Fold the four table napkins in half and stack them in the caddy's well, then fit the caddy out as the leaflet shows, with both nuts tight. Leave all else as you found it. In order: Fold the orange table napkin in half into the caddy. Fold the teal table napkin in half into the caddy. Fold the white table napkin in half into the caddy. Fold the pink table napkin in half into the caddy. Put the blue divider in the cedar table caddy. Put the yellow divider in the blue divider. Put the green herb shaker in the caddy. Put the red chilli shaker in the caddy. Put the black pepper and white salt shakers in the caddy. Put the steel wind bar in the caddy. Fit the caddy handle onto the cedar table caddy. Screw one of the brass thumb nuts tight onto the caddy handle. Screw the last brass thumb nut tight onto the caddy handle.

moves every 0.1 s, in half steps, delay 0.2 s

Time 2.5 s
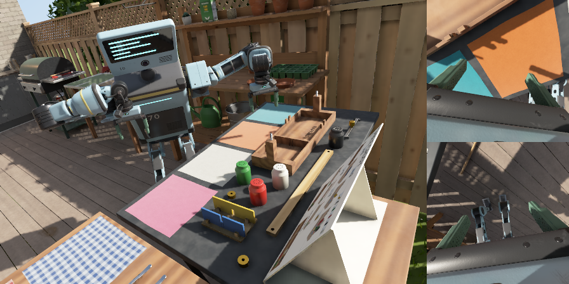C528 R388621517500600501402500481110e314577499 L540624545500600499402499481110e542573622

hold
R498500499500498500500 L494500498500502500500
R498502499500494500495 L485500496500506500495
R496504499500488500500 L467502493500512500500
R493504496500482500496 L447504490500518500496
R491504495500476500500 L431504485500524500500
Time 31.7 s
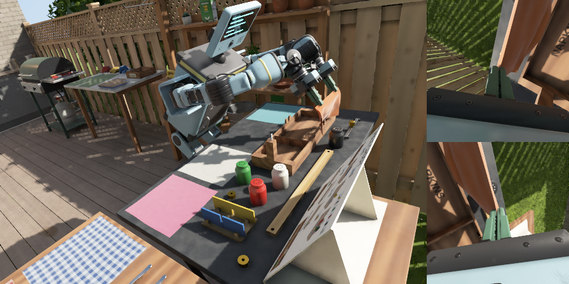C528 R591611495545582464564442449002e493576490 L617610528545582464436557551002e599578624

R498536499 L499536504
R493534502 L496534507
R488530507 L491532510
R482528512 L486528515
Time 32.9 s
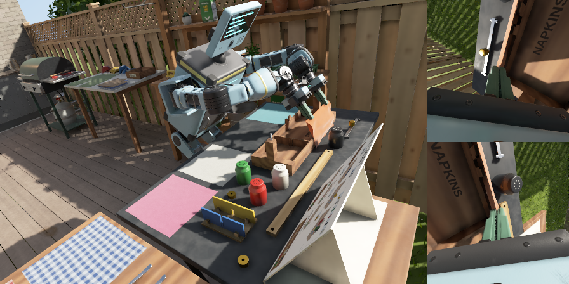C528 R582628502545582464564442449002e489583485 L608627536545582464436558551002e602585631

R474522518 L476520520
R475520516 L476520520e503502511
R474520518 L476522520e503504511
R474522518 L476522520e503504511
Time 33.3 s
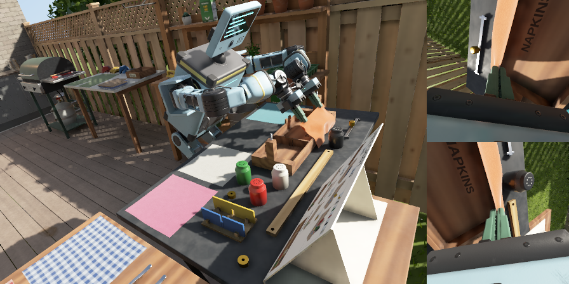C528 R576632506545582464564442449002e487585484 L603631540545582464436558551002e603587633

R474522518 L478522521
R474522518 L478520521
R474520518 L476520520
R474520518 L476522520
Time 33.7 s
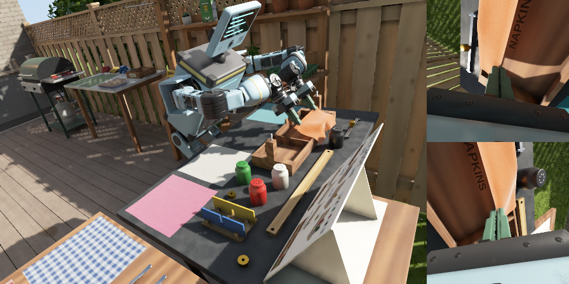C528 R572636510545582464564442449002e486587483 L598635543545582464436558551002e604588634

R476520518 L476522520
R476520518 L476520520
R474522518 L476520520
R476520518e497504497 L476520518
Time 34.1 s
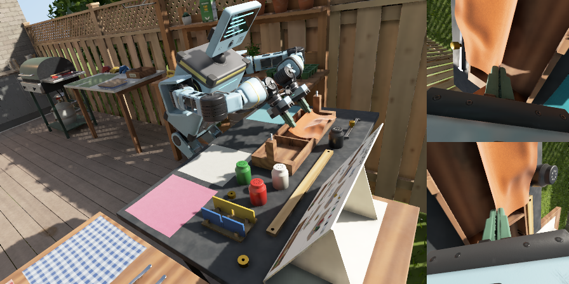C528 R566640515545582464564442449002e485589482 L593639548545582464436558551002e604590636

R477518515e498500499 L479518517
R482514514 L481516516
R487510511 L487510511
R492508506 L494508509
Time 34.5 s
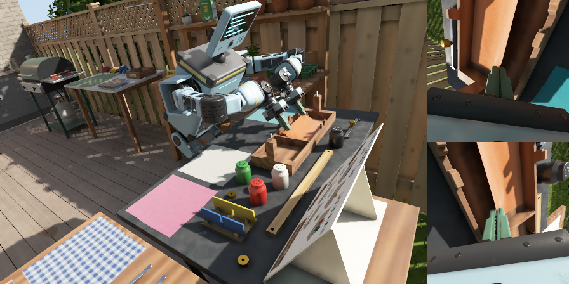C528 R562644518545582464564442449002e484590482 L588643551545582464436558551002e604592637

L497504503
R498502499
L500500500
hold
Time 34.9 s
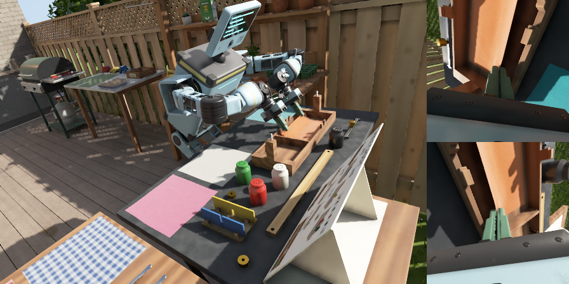C528 R561645519545582464564442449002e484591482 L587644552545582464436557551002e604593637

R500500500500500500512 L500500500500500500512
hold
L500500500
hold
hold
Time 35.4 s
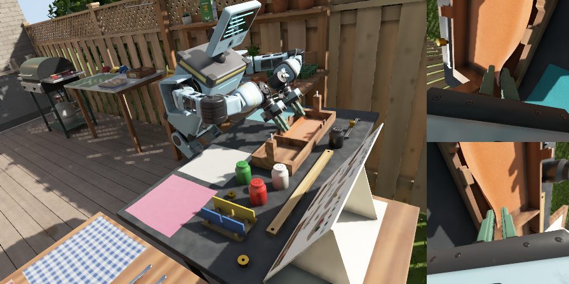C528 R561645519545582464564442449014e484591482 L587644552545582464436557551014e604593637

hold
R498498499 L500498500
R495490505500500500503 L495488505500500500503
R489480509500500500504 L489478509500500500504
R487474511 L487474511
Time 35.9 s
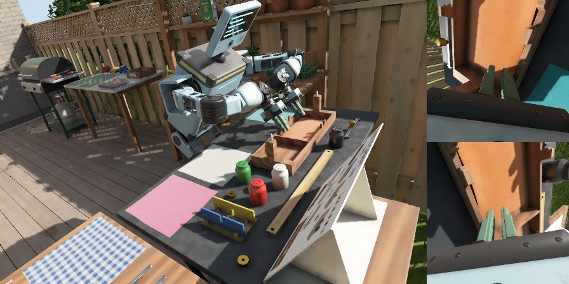C528 R560645519545582464564442449014e484591482 L587644552545582464436557551014e604593637

R487474511 L487474511
R487476511 L487474509
R487478511 L487476509
R492484506 L492484506
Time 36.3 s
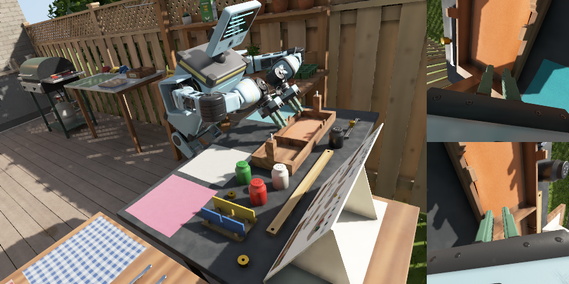C528 R558640521545582464564442449018e484588481 L585639555545582464436557551018e604590638

R498494501500500500503 L497494503500500500503
hold
hold
hold
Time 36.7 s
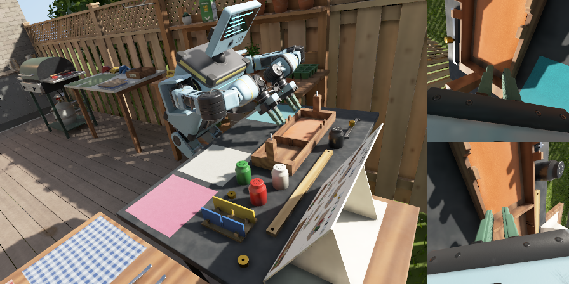C528 R556637522545582464564442449021e483587481 L583636556545582464436557551021e604588638

hold
R497498510501500502500 L498498508501500502500
R494494521504500507507 L495494519504500507507e502490515
R491486541509500513500e525486515 L489488541509500513500e502484530
R488482561512500516508e535480524 L486482558512500516513e504484545
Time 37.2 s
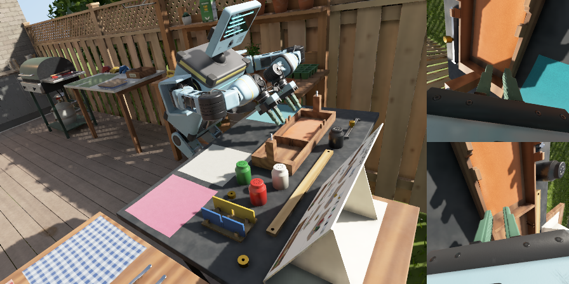C528 R556636524543583465565445448028e485587482 L582635558543583465435555552022e605588639

R485478577516500519500e543478532 L484478572514500518500e504484555
R483486585517500523503 L484486583517500521503e504490563
R488492584515500521500 L488492584517500521500
R493500581516500519503 L490500582515500521503
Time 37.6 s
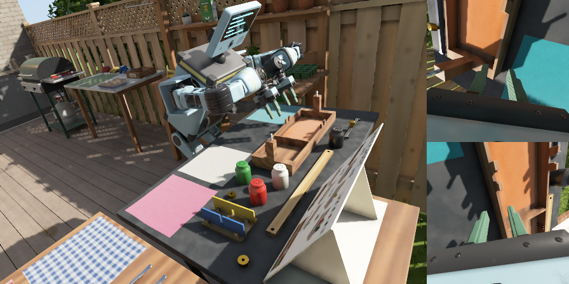C528 R553633540531592475572460443039e493583488 L579631573532591474429541557038e605585651

R497508580514500518500 L494508581514500518500
R499512581514500518503 L497512580514500518503
R499514581514500516500 L499514581514500518500
R499514579512500516503 L499512579514500516503
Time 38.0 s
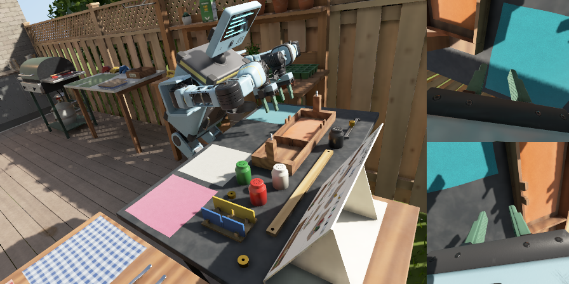C528 R552634557518597485576476439045e504584498 L578633590519597484424525561044e604586667

R499514579512500516500 L497512578514500516500
R500512577512500516503 L497512578514500516503
R500512570513500514500 L499512572513500514500
R500510560511500511500 L498510560509500513500
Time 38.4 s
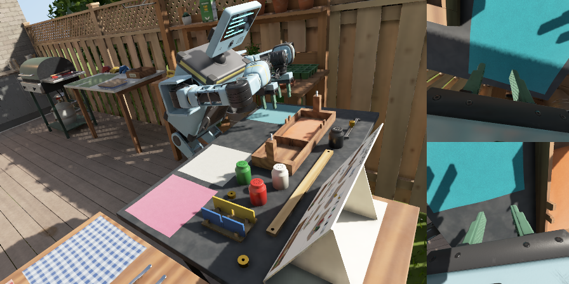C528 R551636574506600494578491438051e513588509 L578635607507600494422509562050e600589683

R499506543508500508500 L499506543508500510500
R499504525505500505500e508502515 L499504527
R499502510e502494507 Le497494510
Re500498500 L501500502502500501500
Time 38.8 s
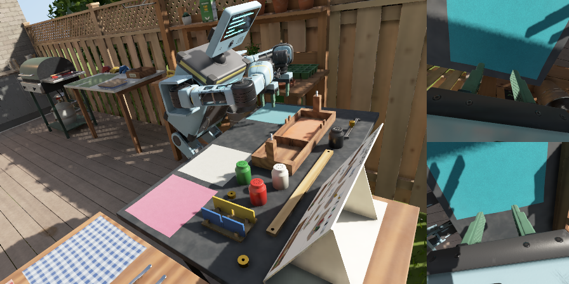C528 R551638584500600500578500437051e517590515 L578637617500600499422500563050e596591692

hold
hold
hold
hold
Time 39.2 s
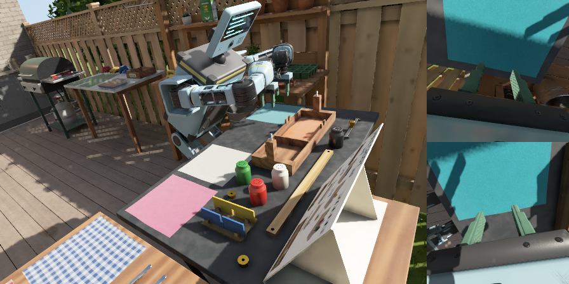C528 R551638584499600500578500437051e517590515 L578637617500600500422500563050e596591692

R500508500 L501508498
R502518499 L501518498
R503530497 L503530497
R502542494 L504542495
R502552494 L504552493
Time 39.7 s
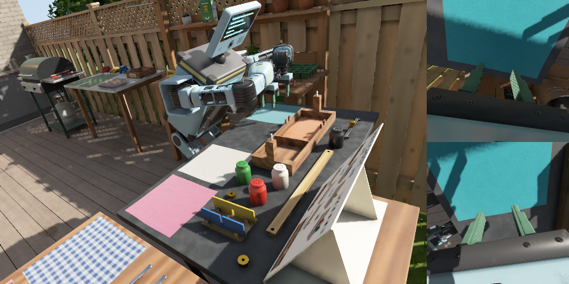C528 R552640584499600500578500437051e517592515 L578639617500600500422500563050e596592692

R502554494501500498500 L504554493498498499500
R503546497 L504546495e500510494
R501536498 L503534497
R501522498 L502522499501500498500
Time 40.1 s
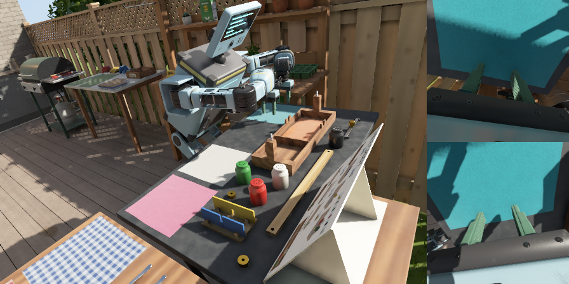C528 R552651583500600500578500437051e517598514 L579650615499600500422500562050e597596691

R501512498 L500512500
R500504500 L500504500
hold
hold
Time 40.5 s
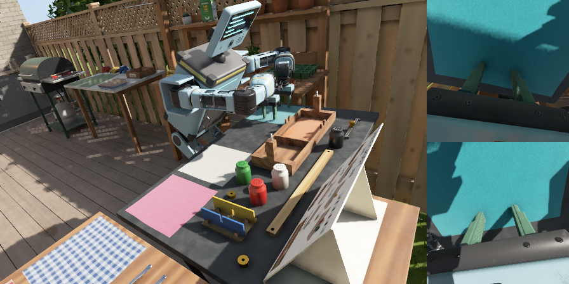C528 R552655583500600500578500437051e516600514 L579654615500600500421500562050e597596690

hold
R500502500 L500502500
R500504500 L500504500
R500506500 L500504500
R500506500 L500504500
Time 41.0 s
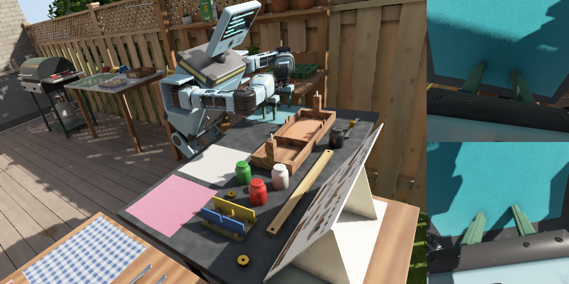C528 R552656583500600500578500438051e516600514 L579655615500600500421500562050e597597691

R500506500 L500504500
R500506500 L500506500
R500506500500500500494 L500506500500500500494
hold
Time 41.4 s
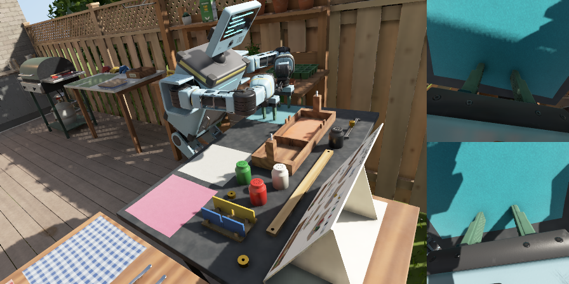C528 R552656583500600500578500438050e516600514 L579655615501600500421501562050e597597691

hold
L500504500
R502506499498500499493 L500504500499500502494
hold
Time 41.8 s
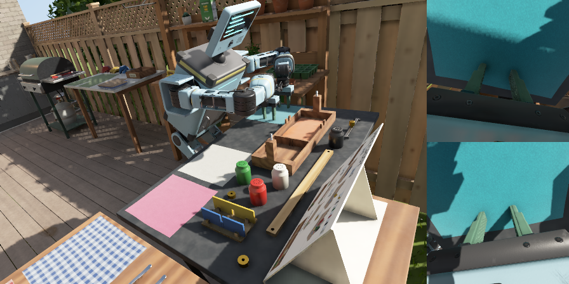C528 R552656583500600501578500438045e516601514 L579655615501600500421501562044e597597691

R502504499
L500506500
R502506499500500500494 L500506500502500501494
hold
hold
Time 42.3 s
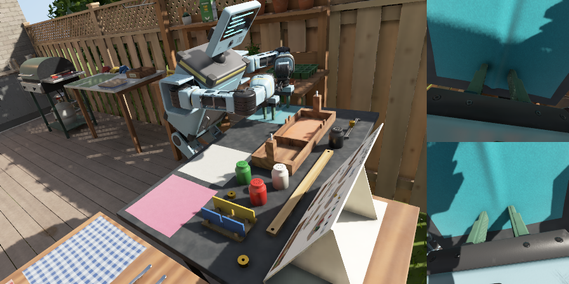C528 R552656583500600500578500438033e517601514 L579655615500600499421501562033e597597691

L499504502
R502504499498500499494 L499504502500500500494
L499506502
hold
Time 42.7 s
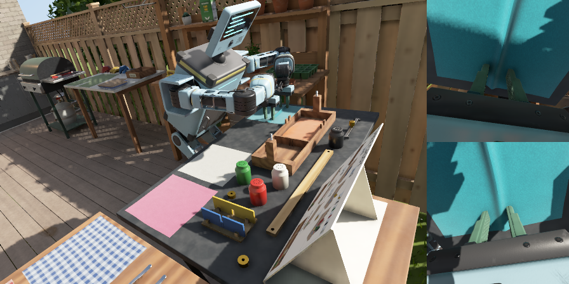C528 R552656583500600500578500438027e517600514 L579655615500600500421501562028e597597691

R502506499
R502506499500500500495 L500504500501500502494
hold
L500506500500502500500
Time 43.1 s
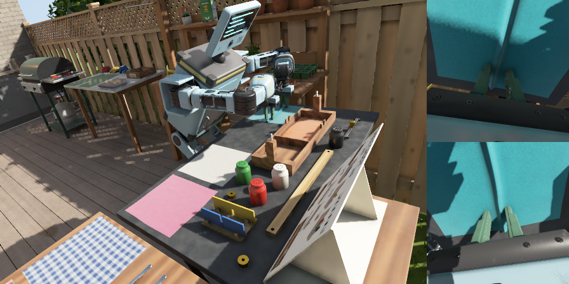C528 R552656583500600500578500438023e517601514 L579655615500600500421500562021e597597691

hold
R501506498501500498493 L500506500500500500495
hold
hold
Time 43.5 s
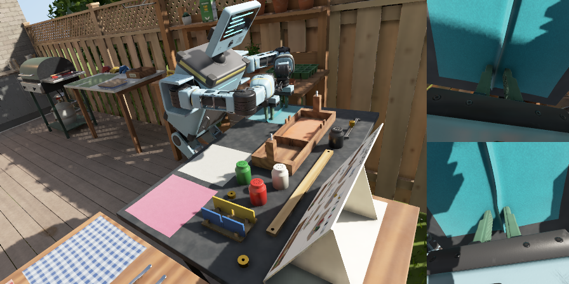C528 R552656583500600500578500438016e516601514 L579655615500600499422501562017e597597691

hold
R503506497498500501495 L502504501502500501493
hold
L499506502
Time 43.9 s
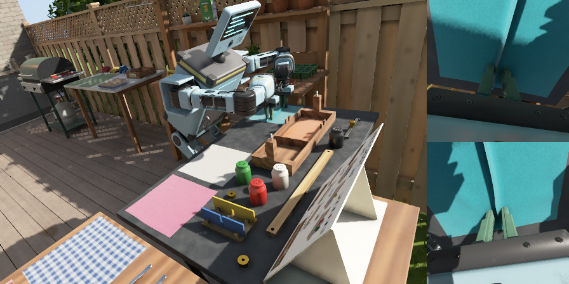C528 R552656583500600500578500438011e516601514 L579655615500600500422501562010e597597690

hold
R501504498501502498496 L499506502499500502497
hold
R500506500500500500503 L499506502502500501503
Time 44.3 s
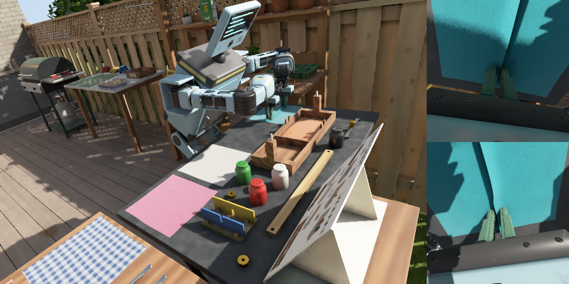C528 R552656583500600500578500438006e517601514 L579655615501600500422501562005e597597690

hold
R500506500499500502495 L499506502500500500495
hold
hold
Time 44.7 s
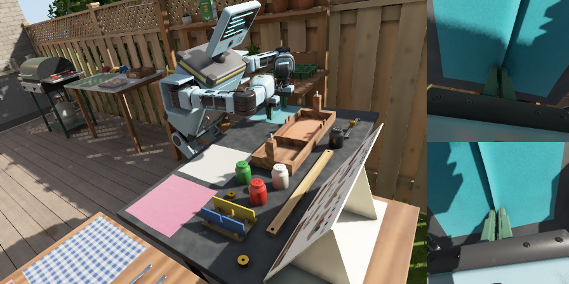C528 R552656583500600500578500438005e516601514 L579655615501600500422501562005e597597690

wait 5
R498502501 L499502502
R498500501 L499500502
R500492500 L497492503
R500484500 L497484503502500501500
R501478498 L499480502
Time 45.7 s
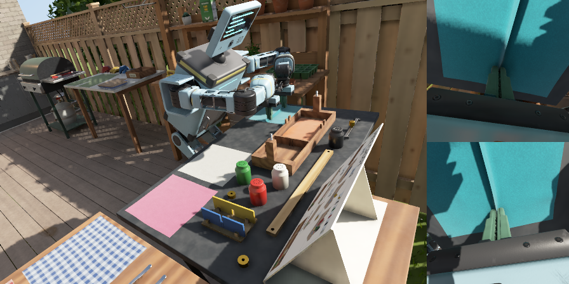C528 R552656583500600500578500437002e516600514 L579655615500600499422501562002e597597691

R501478498498498499500 L500476500
R501474498 L499472502
R500468500 L498470501501500502500
R500460500 L500462500
